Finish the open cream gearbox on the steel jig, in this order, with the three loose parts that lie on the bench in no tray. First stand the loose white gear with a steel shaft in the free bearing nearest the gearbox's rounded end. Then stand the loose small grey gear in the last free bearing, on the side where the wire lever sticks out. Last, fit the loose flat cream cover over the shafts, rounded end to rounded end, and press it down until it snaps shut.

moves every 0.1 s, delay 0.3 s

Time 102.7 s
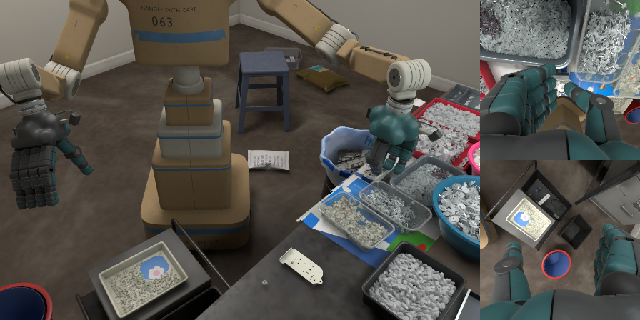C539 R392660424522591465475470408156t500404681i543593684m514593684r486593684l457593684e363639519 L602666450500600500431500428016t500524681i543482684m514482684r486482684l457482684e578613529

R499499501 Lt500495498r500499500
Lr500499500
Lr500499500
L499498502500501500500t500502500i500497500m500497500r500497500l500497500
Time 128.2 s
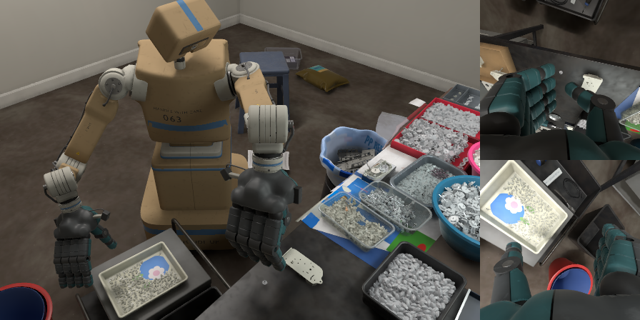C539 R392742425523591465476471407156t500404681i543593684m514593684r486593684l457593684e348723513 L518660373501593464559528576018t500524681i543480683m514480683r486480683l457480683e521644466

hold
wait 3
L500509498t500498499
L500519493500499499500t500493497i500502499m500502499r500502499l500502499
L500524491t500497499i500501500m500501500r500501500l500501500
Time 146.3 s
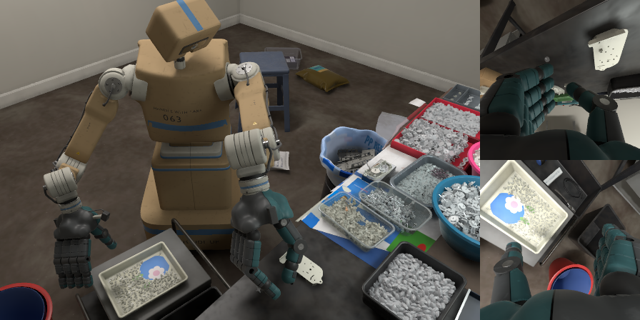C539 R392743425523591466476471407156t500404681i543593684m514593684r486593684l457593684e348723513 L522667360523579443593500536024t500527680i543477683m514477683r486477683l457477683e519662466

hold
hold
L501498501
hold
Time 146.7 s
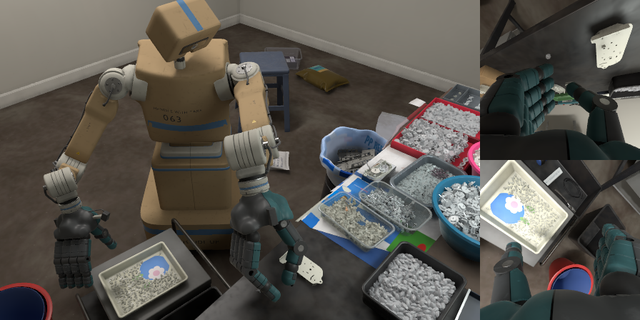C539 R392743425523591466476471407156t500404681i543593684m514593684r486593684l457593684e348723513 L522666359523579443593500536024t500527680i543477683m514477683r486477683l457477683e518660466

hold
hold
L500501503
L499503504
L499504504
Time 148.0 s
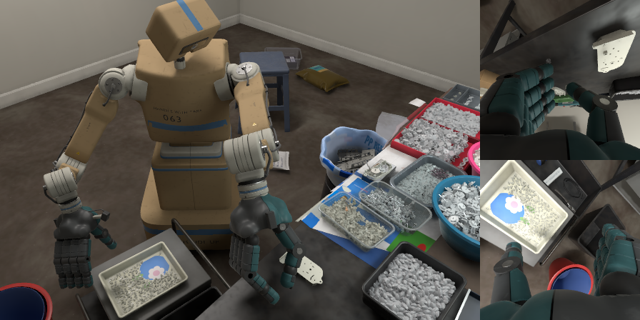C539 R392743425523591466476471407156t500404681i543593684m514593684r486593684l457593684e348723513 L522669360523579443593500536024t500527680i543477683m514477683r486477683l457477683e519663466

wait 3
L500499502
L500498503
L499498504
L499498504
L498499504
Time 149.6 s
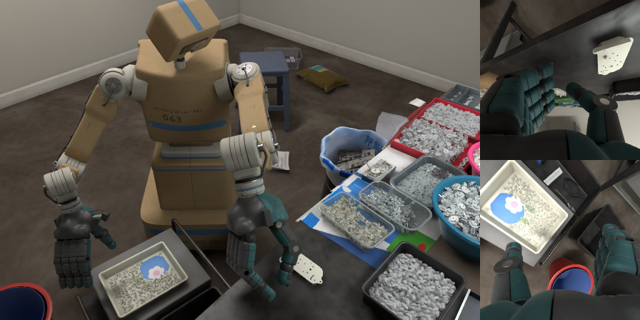C539 R392743425523591466476471407156t500404681i543593684m514593684r486593684l457593684e348723513 L520669362523579443593500536024t500527680i543477683m514477683r486477683l457477683e519665466

L500497502
L500496502
L501495502
L501494501
L502493499
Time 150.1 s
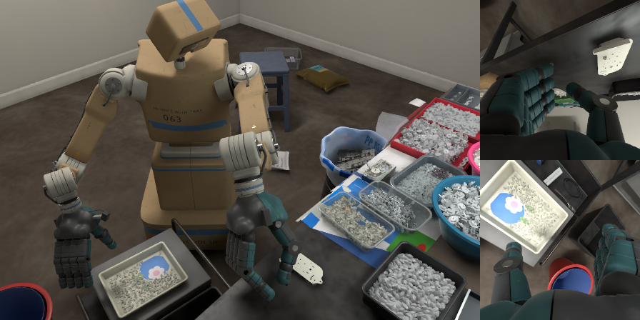C539 R392743425523591466476471407156t500404681i543593684m514593684r486593684l457593684e348723513 L520669362523579443593500536024t500527680i543477683m514477683r486477683l457477683e518665466

L502492498
L502495500
hold
hold
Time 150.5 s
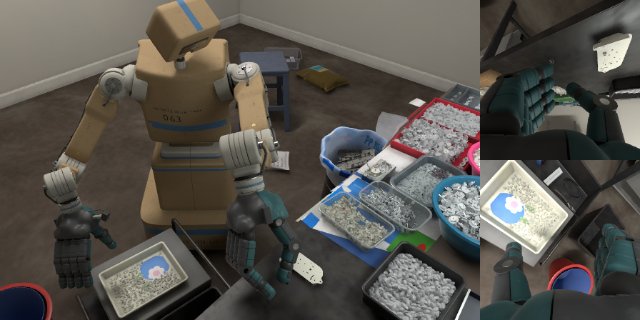C539 R392743425523591466476471407156t500404681i543593684m514593684r486593684l457593684e348723513 L520667361523579443593500536024t500527680i543477683m514477683r486477683l457477683e518663466

hold
L501498502
hold
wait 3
L504500499
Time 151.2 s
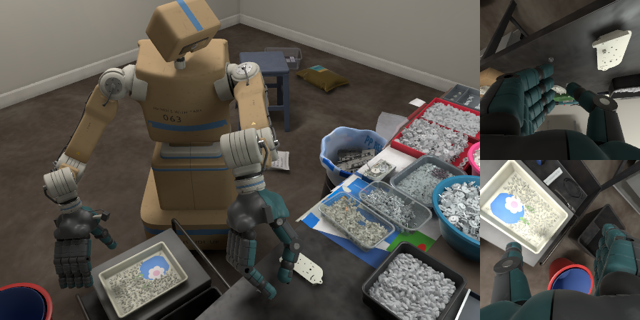C539 R392743425523591466476471407156t500404681i543593684m514593684r486593684l457593684e348723513 L520666361523579443593500536024t500527680i543477683m514477683r486477683l457477683e518662466

L507502497
L505503499
L502503501
L501503502
L501502502
L500501502
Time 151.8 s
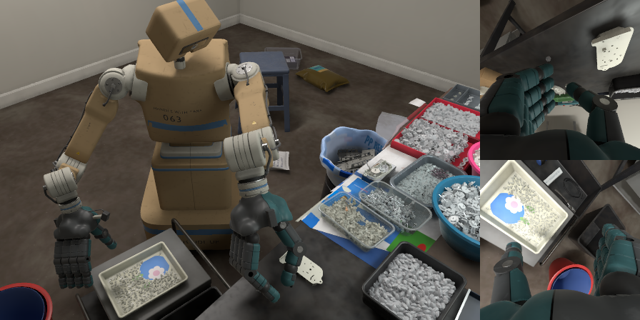C539 R392743425523591466476471407156t500404681i543593684m514593684r486593684l457593684e348723513 L522668360523579443593500536024t500527680i543477683m514477683r486477683l457477683e519661466

hold
L501500501
hold
L501499502
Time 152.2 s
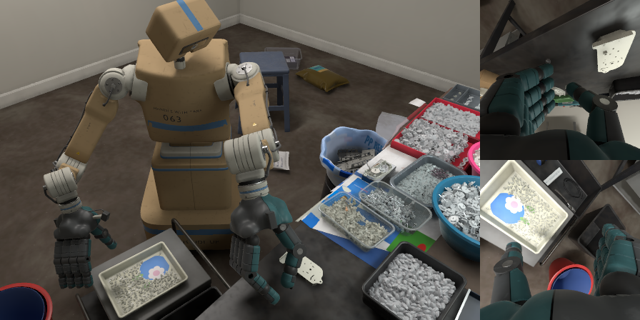C539 R392743425523591466476471407156t500404681i543593684m514593684r486593684l457593684e348723513 L522669360523579443593500536024t500527680i543477683m514477683r486477683l457477683e519663466

hold
hold
hold
hold
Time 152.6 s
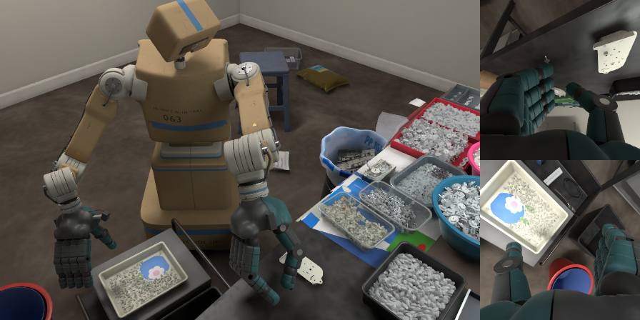C539 R392743425523591466476471407156t500404681i543593684m514593684r486593684l457593684e348723513 L522670360523579443593500536024t500527680i543477683m514477683r486477683l457477683e519663466

L500498502
L500497502
L500496502
L500496502
L501496502
L501495502
L502494501
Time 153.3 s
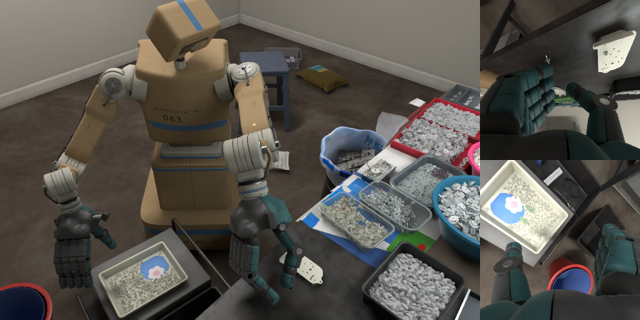C539 R392743425523591466476471407156t500404681i543593684m514593684r486593684l457593684e348723513 L521669360523579443593500536024t500527680i543477683m514477683r486477683l457477683e519663466

L502493499
L503493498
L502495500
hold
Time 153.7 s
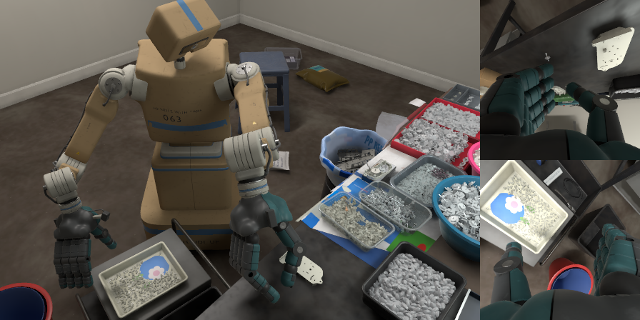C539 R392743425523591466476471407156t500404681i543593684m514593684r486593684l457593684e348723513 L522667359523579443593500536024t500527680i543477683m514477683r486477683l457477683e519661466

hold
hold
hold
hold
hold
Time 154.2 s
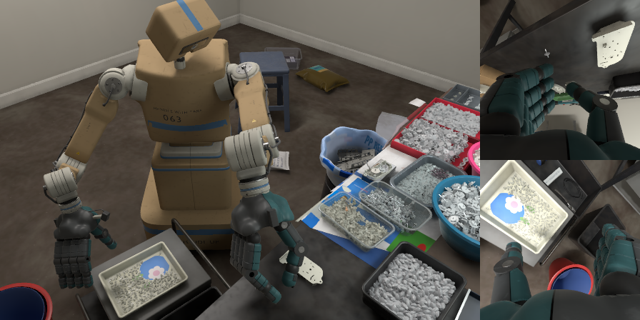C539 R392743425523591466476471407156t500404681i543593684m514593684r486593684l457593684e348723513 L522666359523579443593500536024t500527680i543477683m514477683r486477683l457477683e518659466

hold
L495499500
L489500499
L488502499
L491505500
L496509501
L500510502
L501506503
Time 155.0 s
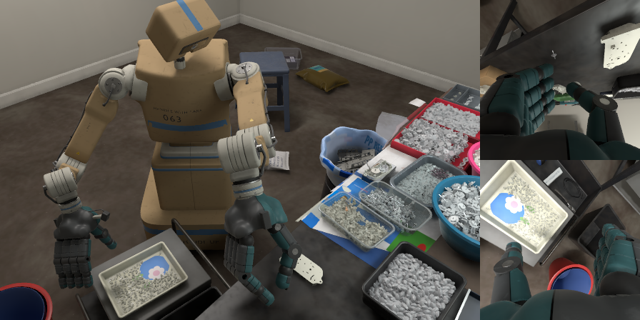C539 R392743425523591466476471407156t500404681i543593684m514593684r486593684l457593684e348723513 L518667358523579443593500536024t500527680i543477683m514477683r486477683l457477683e516658465

hold
hold
hold
hold
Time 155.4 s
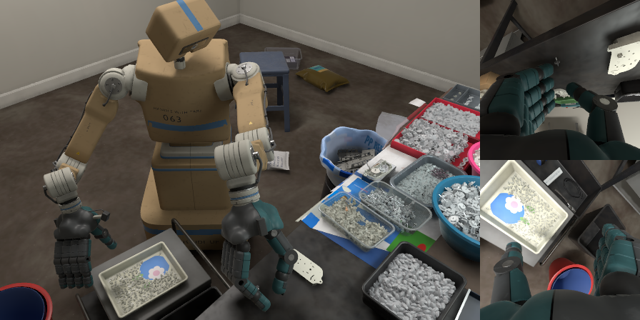C539 R392743425523591466476471407156t500404681i543593684m514593684r486593684l457593684e348723513 L517671357523579443593500536024t500527680i543477683m514477683r486477683l457477683e515662466

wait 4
L503499502
L505500502
L506500502
L506499502
L506498502
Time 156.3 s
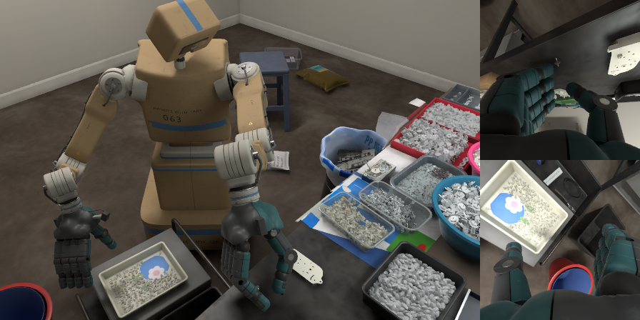C539 R392743425523591466476471407156t500404681i543593684m514593684r486593684l457593684e348723513 L517671358523579443593500536024t500527680i543477683m514477683r486477683l457477683e516662466

L506498502
L506499503
L507499504
L507499505
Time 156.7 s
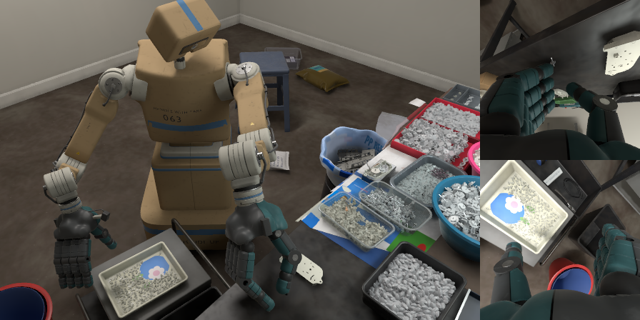C539 R392743425523591466476471407156t500404681i543593684m514593684r486593684l457593684e348723513 L520671358523579443593500536024t500527680i543477683m514477683r486477683l457477683e517662466

L507498505
L506498506
L505498506
L504499507
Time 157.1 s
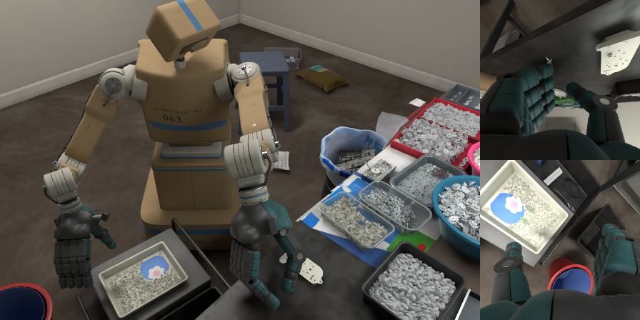C539 R392743425523591466476471407156t500404681i543593684m514593684r486593684l457593684e348723513 L522671358523579443593500536024t500527680i543477683m514477683r486477683l457477683e519663466

L504499508
L504499508
L503498507
L501499508
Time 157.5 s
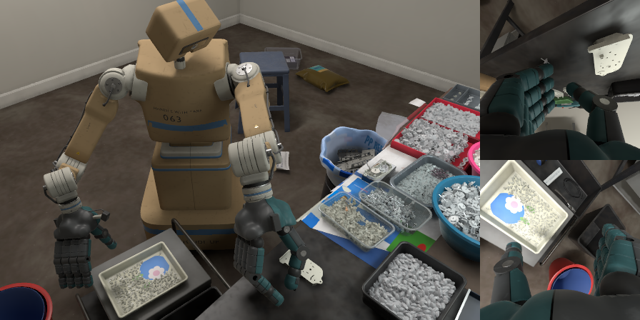C539 R392743425523591466476471407156t500404681i543593684m514593684r486593684l457593684e348723513 L524671360523579443593500536024t500527680i543477683m514477683r486477683l457477683e521666466

L500499508
L500498508
L499498508
L498498507
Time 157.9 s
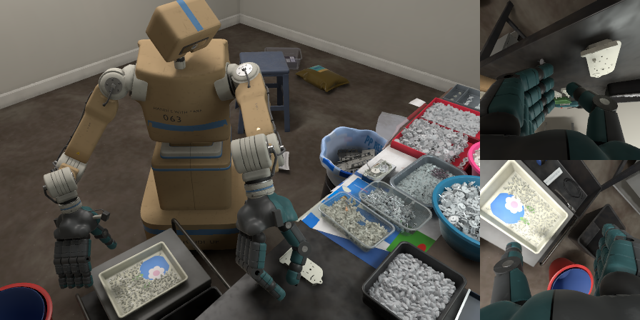C539 R392743425523591466476471407156t500404681i543593684m514593684r486593684l457593684e348723513 L525671363522579443593500536024t500527680i543477683m514477683r486477683l457477683e523668467

L497499506
L497499506
L497499505
L497498504
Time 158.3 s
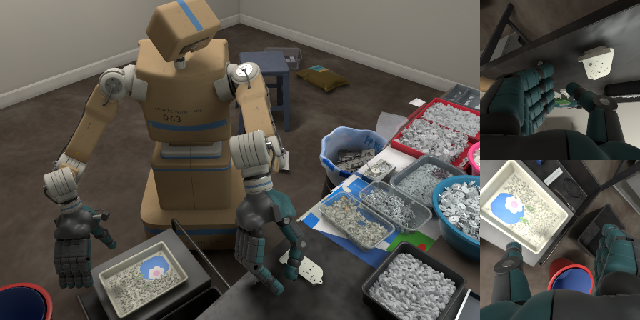C539 R392743425523591466476471407156t500404681i543593684m514593684r486593684l457593684e348723513 L524671366522579442593500536024t500527680i543477683m514477683r486477683l457477683e523671467

L497498504
L498498503
L499499502
hold
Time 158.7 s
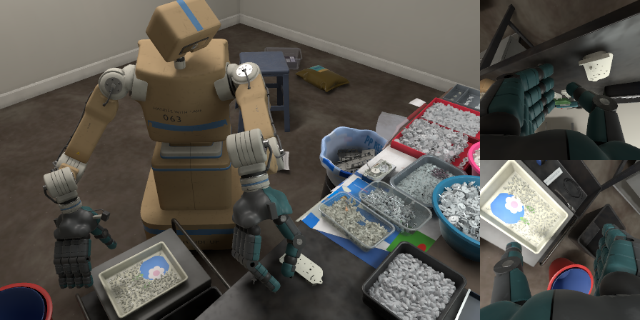C539 R392743425523591466476471407156t500404681i543593684m514593684r486593684l457593684e348723513 L523671368523579443593500536024t500527680i543477683m514477683r486477683l457477683e523672468

L500498502
hold
hold
hold
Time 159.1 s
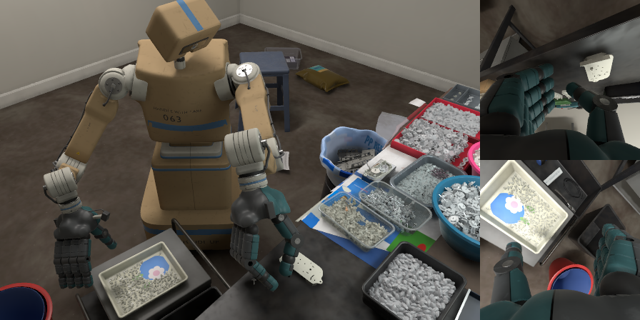C539 R392743425523591466476471407156t500404681i543593684m514593684r486593684l457593684e349723513 L522671368523579443593500536024t500527680i543477683m514477683r486477683l457477683e523672468

hold
hold
hold
hold
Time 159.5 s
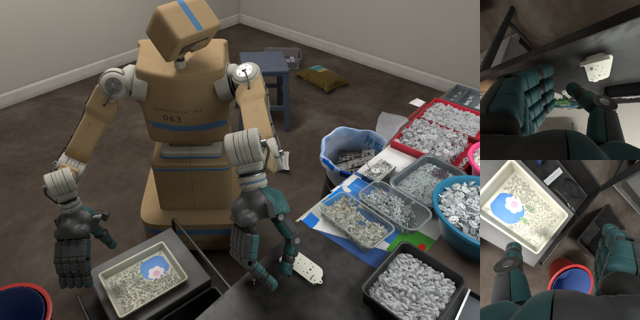C539 R392743425523591466476471407156t500404681i543593684m514593684r486593684l457593684e348723513 L522671368523579443593500536024t500527680i543477683m514477683r486477683l457477683e522672468

L505497498
L508495494
L507496490
L503497488
L498498489
L494498491
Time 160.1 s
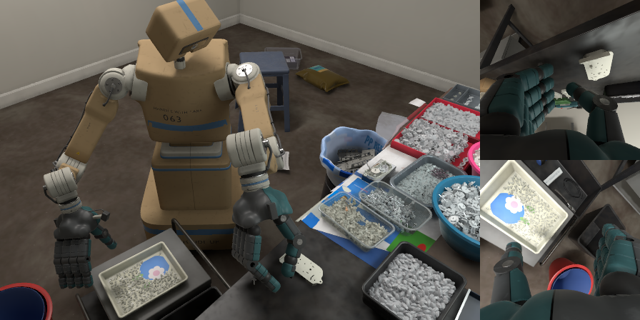C539 R392743425523591466476471407156t500404681i543593684m514593684r486593684l457593684e348723513 L523671367523579443593500536024t500527680i543477683m514477683r486477683l457477683e523671467

L491500493
L490501497
L494500500
hold
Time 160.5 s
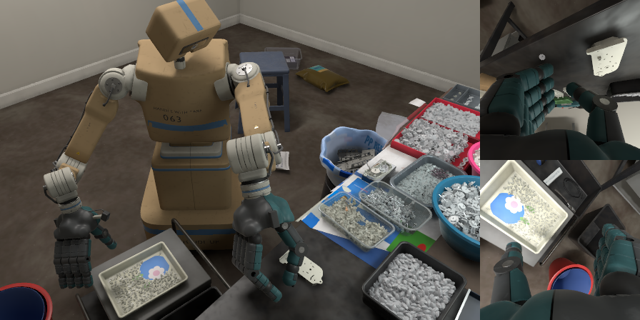C539 R392743425523591466476471407156t500404681i543593684m514593684r486593684l457593684e348723513 L523670361523579443593500536024t500527680i543477683m514477683r486477683l457477683e520665466

hold
hold
hold
hold
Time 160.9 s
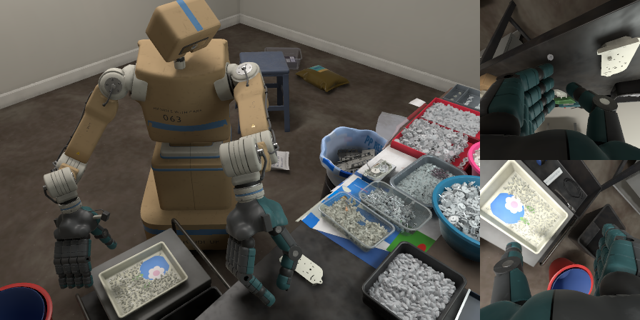C539 R392743425523591466476471407156t500404681i543593684m514593684r486593684l457593684e349723513 L520671360523579443593499536024t500527680i543477683m514477683r486477683l457477683e518664466

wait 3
L499499504
L498499507
L499499507
L501499506
L501499505
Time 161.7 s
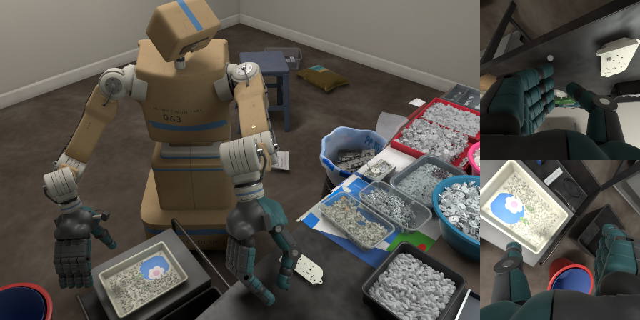C539 R392743425523591466476471407156t500404681i543593684m514593684r486593684l457593684e348723513 L519671361523579443593500536024t500527680i543477683m514477683r486477683l457477683e518665466

L500499504
L500498505
L501498505
L501499505
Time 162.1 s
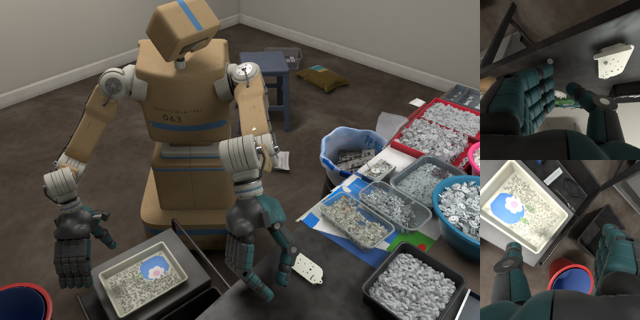C539 R392743425523591466476471407156t500404681i543593684m514593684r486593684l457593684e348723513 L519671362523579443593500536024t500527680i543477683m514477683r486477683l457477683e519667466

L501499505
L500499505
L501498505
L501498505
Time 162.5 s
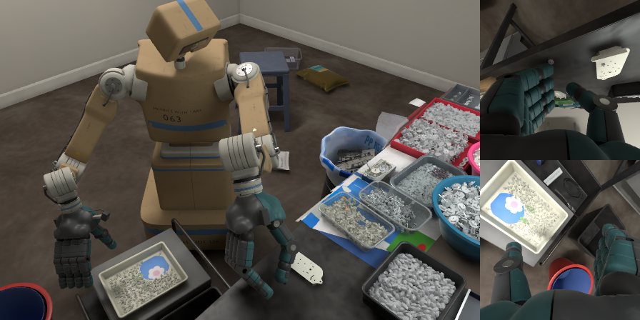C539 R392743425523591466476471407156t500404681i543593684m514593684r486593684l457593684e348723513 L519671364523579443593500536024t500527680i543477683m514477683r486477683l457477683e519669467

L501498504
L500499505
L500499505
hold
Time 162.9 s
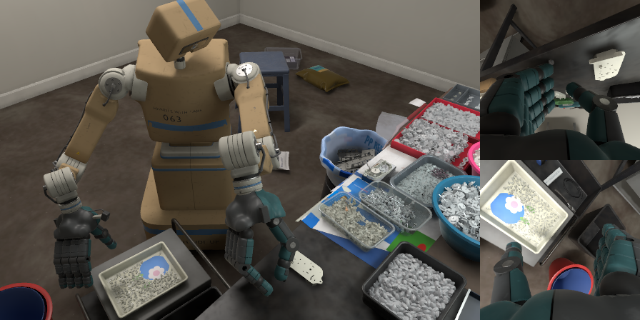C539 R392743425523591466476471407156t500404681i543593684m514593684r486593684l457593684e348723513 L519671366523579443593500536024t500527680i543477683m514477683r486477683l457477683e520670467

hold
hold
hold
hold
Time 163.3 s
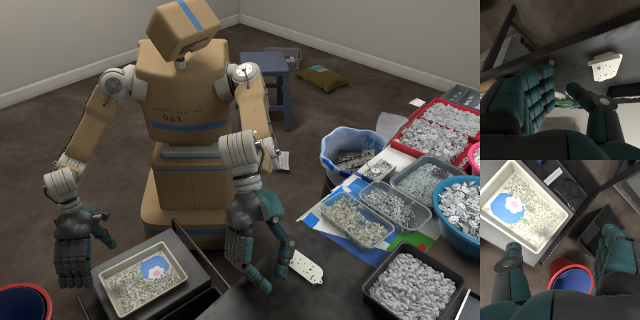C539 R392743425523591466476471407156t500404681i543593684m514593684r486593684l457593684e348723513 L519671367523579443593500536024t500527680i543477683m514477683r486477683l457477683e520671467

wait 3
L501498502
L502497502
L503497501
L503498501
L503499503
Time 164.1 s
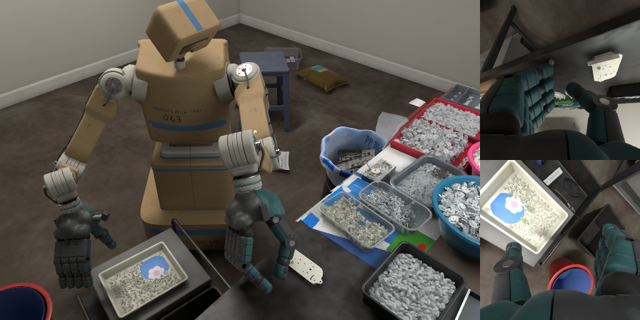C539 R392743425523591466476471407156t500404681i543593684m514593684r486593684l457593684e349723513 L519671367523579443593500536024t500527680i543477683m514477683r486477683l457477683e520671467

L502499504
L501499504
L500498504
L500498505
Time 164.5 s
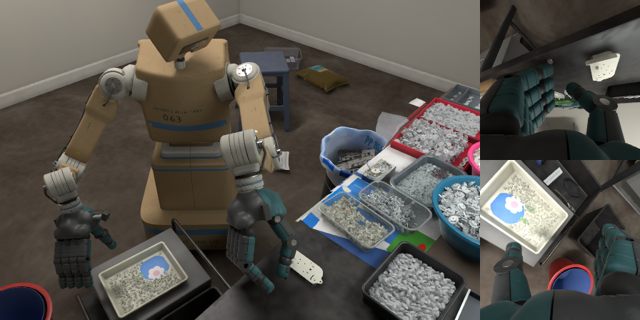C539 R392743425523591466476471407156t500404681i543593684m514593684r486593684l457593684e348723513 L520671367523579443593500536024t500527680i543477683m514477683r486477683l457477683e521671467

L501498505
L501499505
L500498505
L500498504
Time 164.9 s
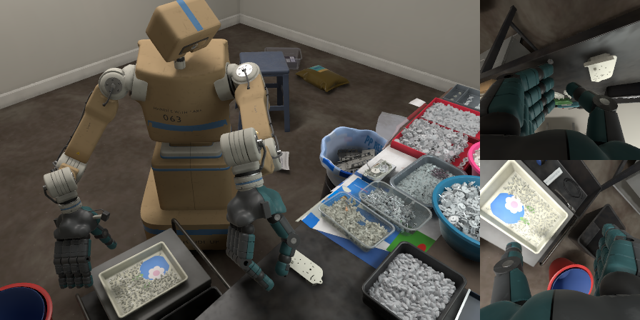C539 R392743425523591466476471407156t500404681i543593684m514593684r486593684l457593684e348723513 L520671368523579443593500536024t500527680i543477683m514477683r486477683l457477683e521672467

L500499503
L501499503
hold
hold
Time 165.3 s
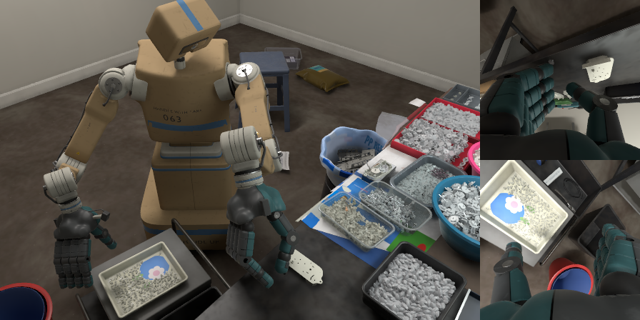C539 R392743425523591466476471407156t500404681i543593684m514593684r486593684l457593684e348723513 L520671370523579443593500536024t500527680i543477683m514477683r486477683l457477683e521673468

hold
hold
hold
hold
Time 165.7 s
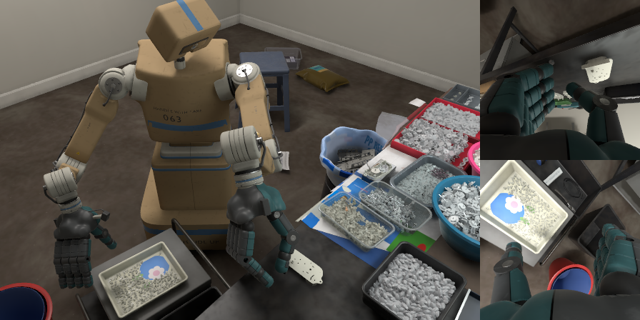C539 R392743425523591466476471407156t500404681i543593684m514593684r486593684l457593684e348723513 L520671370523579443593500536024t500527680i543477683m514477683r486477683l457477683e522674468

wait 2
L501498500
L502499500
L503499501
L503499501
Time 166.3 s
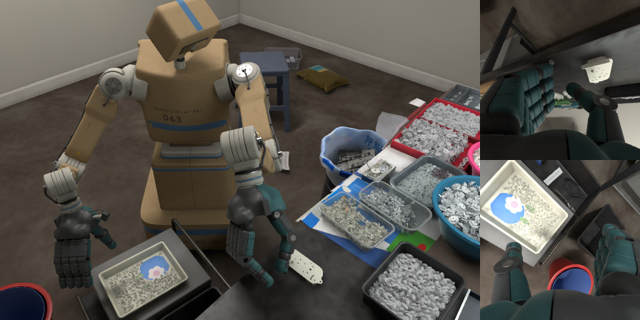C539 R392743425523591466476471407156t500404681i543593684m514593684r486593684l457593684e348723513 L520671370523579443593500536024t500527680i543477683m514477683r486477683l457477683e522674468

L502498502
L501498503
L501498504
L501499504
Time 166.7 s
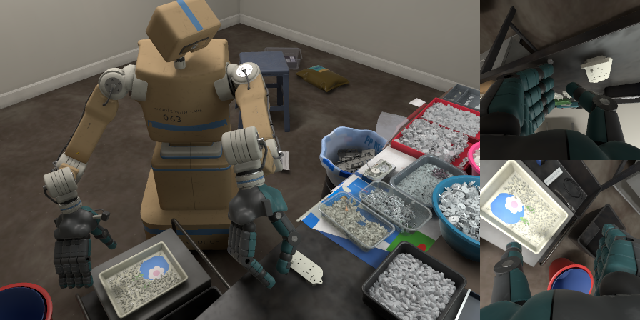C539 R392743425523591466476471407156t500404681i543593684m514593684r486593684l457593684e348723513 L521671370523579443593500536024t500527680i543477683m514477683r486477683l457477683e522673468

L500499503
L500499503
hold
hold
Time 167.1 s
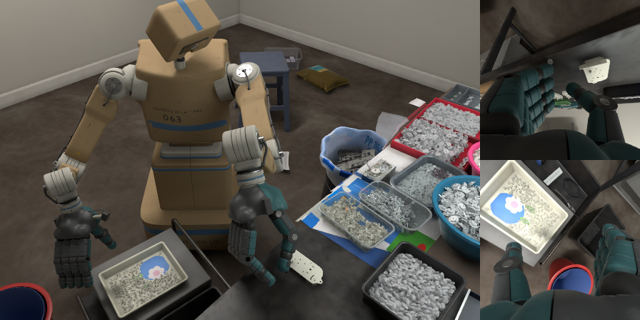C539 R392743425523591466476471407156t500404681i543593684m514593684r486593684l457593684e348723513 L521671371523579443593500536024t500527680i543477683m514477683r486477683l457477683e523674468

hold
hold
hold
hold
